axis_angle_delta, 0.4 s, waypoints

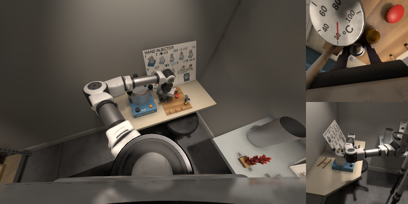R 684 -93 14, 0 0 -100, -34 -94 0, 50. Base. Head -1 55. Camera 242 -1 622, 57 -1 -82, -2 -100 0

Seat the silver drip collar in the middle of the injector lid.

position: 0.0 0.0 0.0; gripper: 1.2
base: 0.0 0.0 0.0
head: -0.1 0.0
